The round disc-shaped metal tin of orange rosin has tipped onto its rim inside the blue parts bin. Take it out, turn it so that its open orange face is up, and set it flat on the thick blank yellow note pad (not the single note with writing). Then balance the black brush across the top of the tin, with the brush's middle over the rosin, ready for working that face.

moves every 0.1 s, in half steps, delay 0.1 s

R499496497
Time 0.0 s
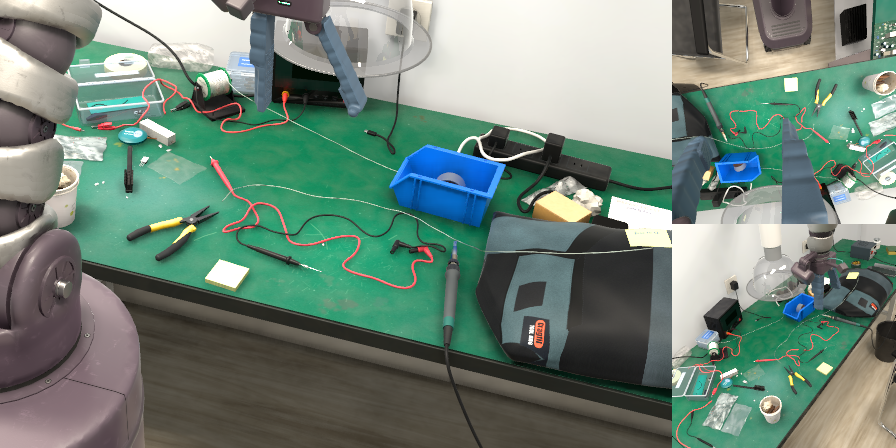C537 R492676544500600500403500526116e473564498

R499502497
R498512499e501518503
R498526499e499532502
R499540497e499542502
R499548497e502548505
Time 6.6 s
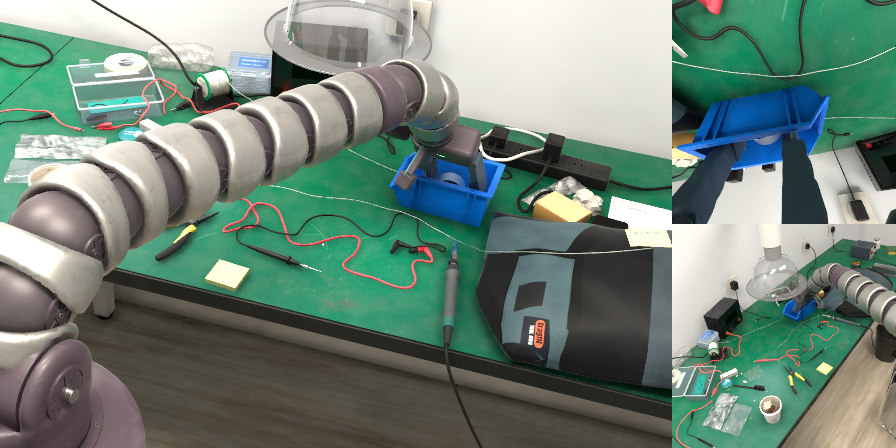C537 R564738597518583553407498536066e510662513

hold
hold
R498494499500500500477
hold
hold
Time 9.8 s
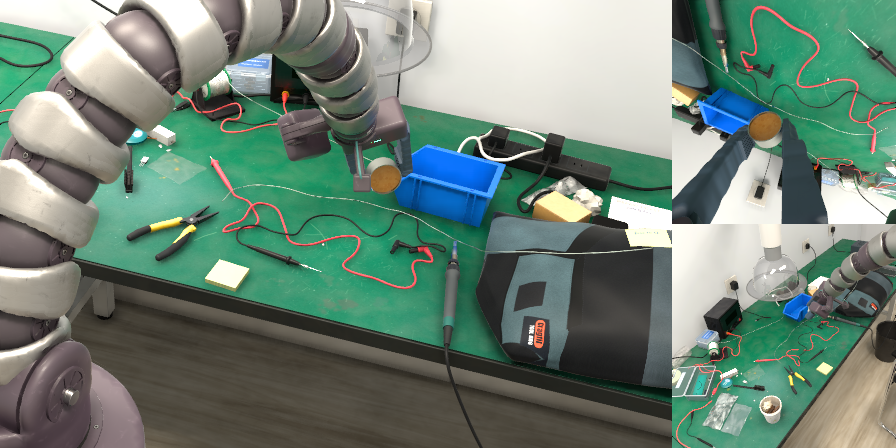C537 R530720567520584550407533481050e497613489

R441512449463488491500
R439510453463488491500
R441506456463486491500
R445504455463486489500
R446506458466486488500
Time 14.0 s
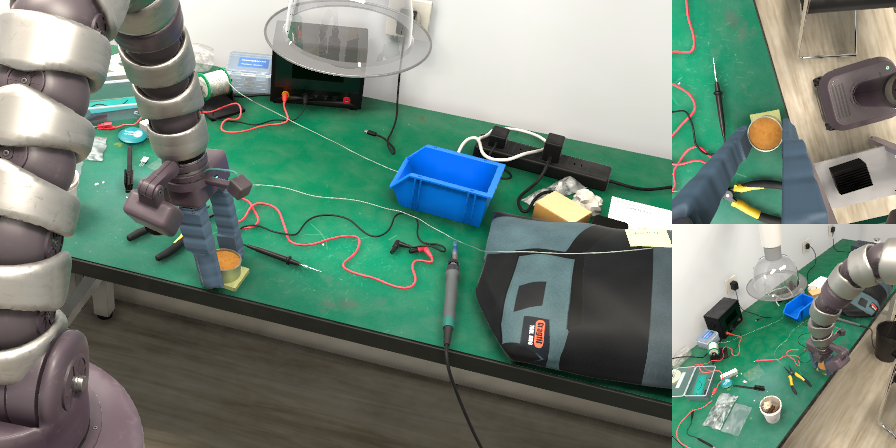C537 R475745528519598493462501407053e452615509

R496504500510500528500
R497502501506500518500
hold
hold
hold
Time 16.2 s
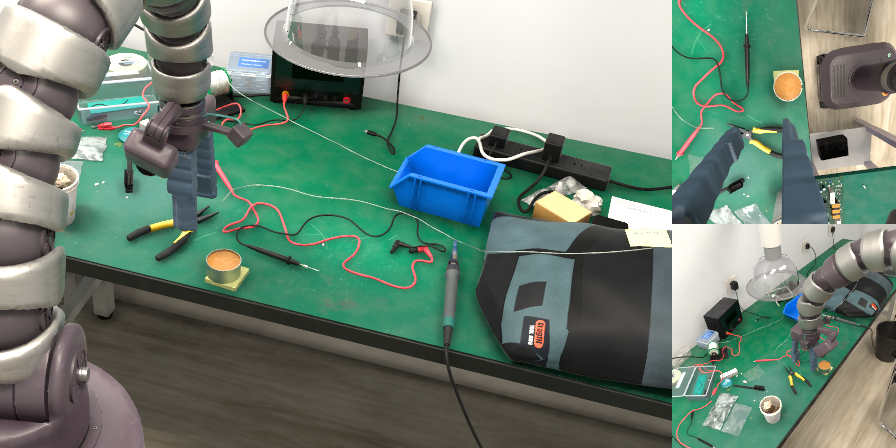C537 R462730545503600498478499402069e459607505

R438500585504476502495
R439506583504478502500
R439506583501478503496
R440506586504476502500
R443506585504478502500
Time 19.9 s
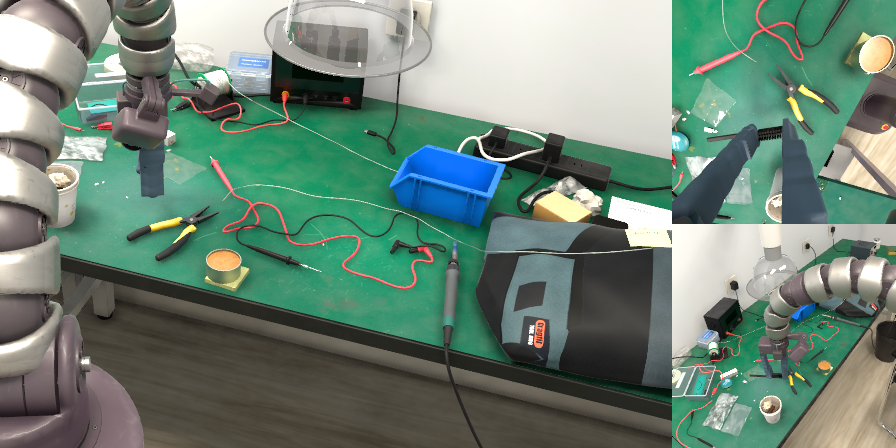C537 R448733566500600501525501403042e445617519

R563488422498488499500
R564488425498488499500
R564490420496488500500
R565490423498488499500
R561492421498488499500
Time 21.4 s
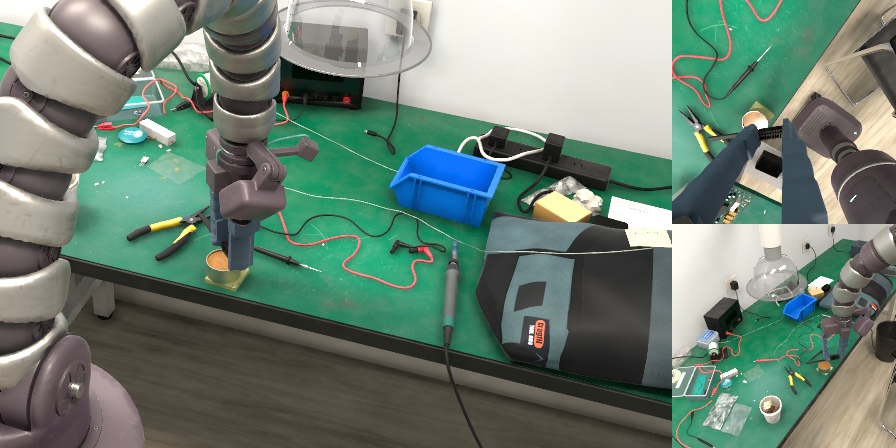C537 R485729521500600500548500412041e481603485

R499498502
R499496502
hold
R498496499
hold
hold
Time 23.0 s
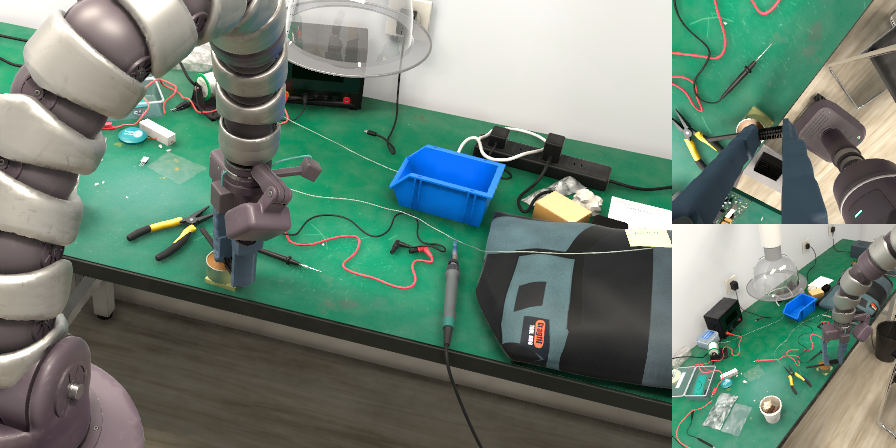C537 R486737521499600502550502413041e484609487

R498498499500500500506
hold
hold
R501496498
R502490496
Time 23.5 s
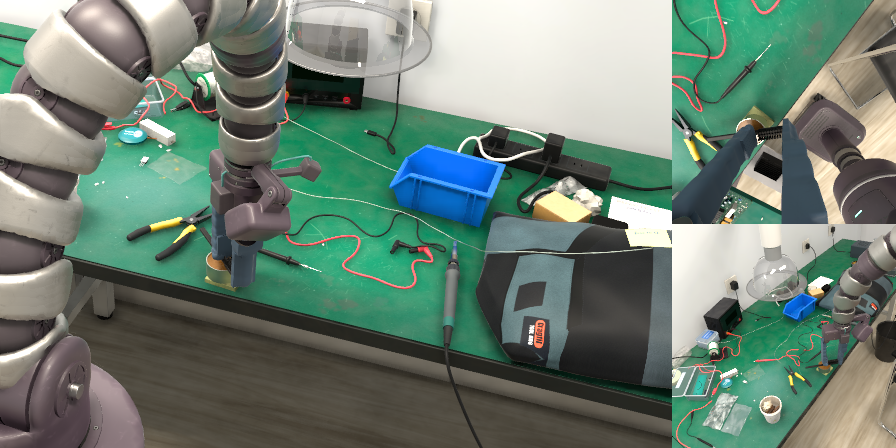C537 R486737521499600502550502413047e484609487

R502480494500500500510
R501466492
R501452492
R502434494
R502422496498500499503
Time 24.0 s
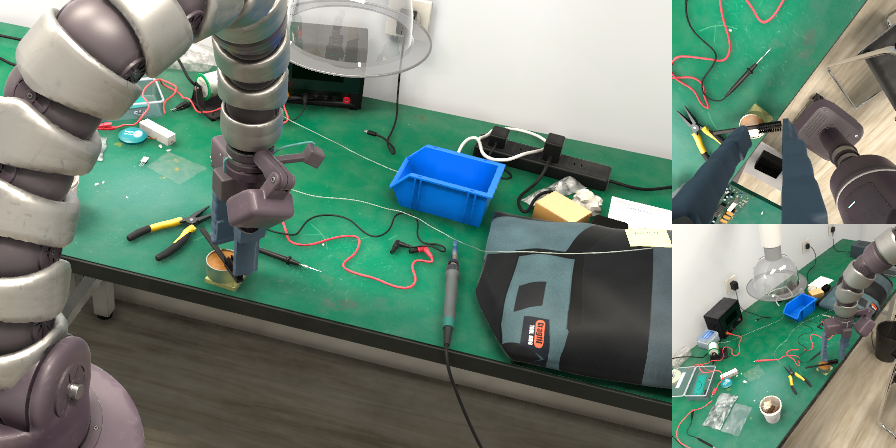C537 R487729520499600502550502413057e484605483

R501414498
R500414496
R500420496
R498438495
R499464497
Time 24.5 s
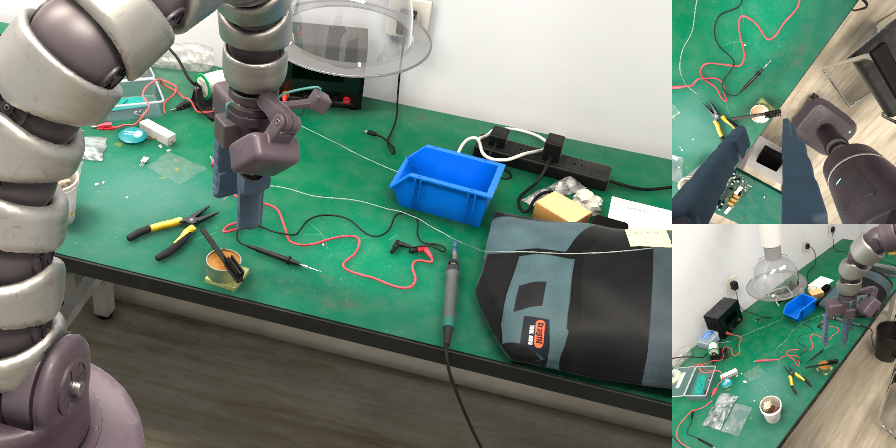C537 R488708519499600502550502413060e481592474

R498484499
hold
hold
hold
hold
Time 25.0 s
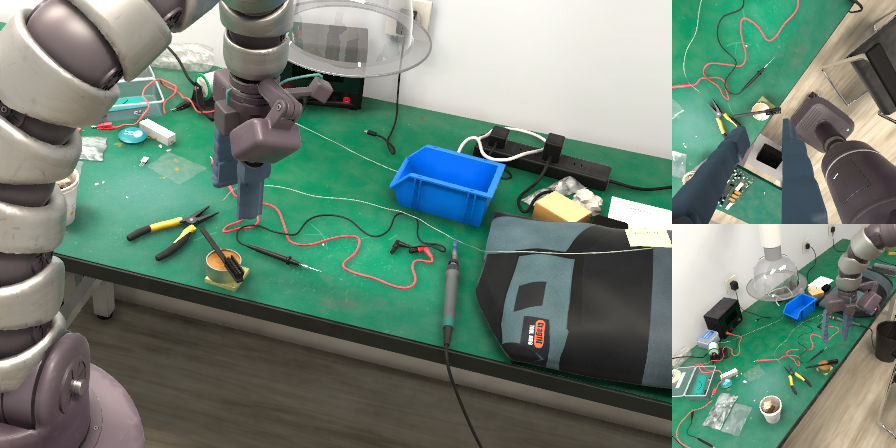C537 R487705519499600501550502413060e481590472

hold
hold
hold
hold
hold
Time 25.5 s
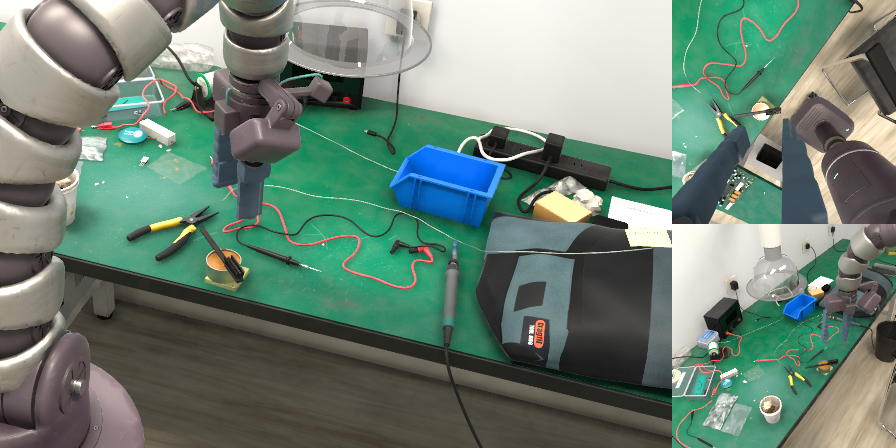C537 R487705519499600501550502413060e481590473

R499498497
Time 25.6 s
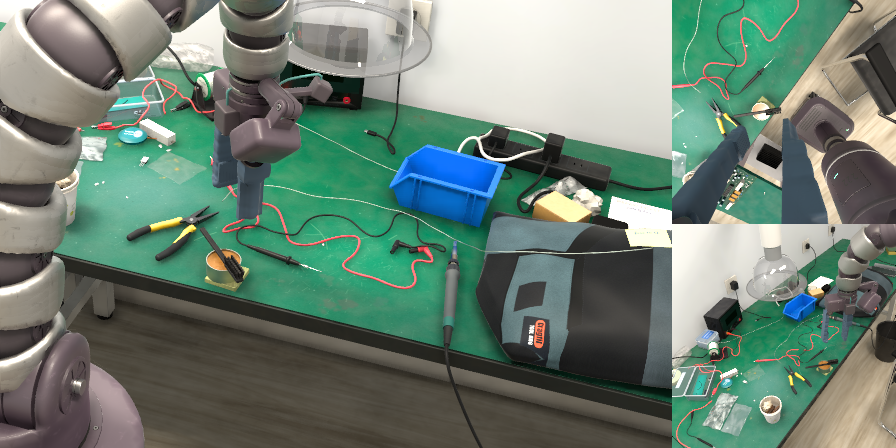C537 R487705519499600501550502413060e481590473

done
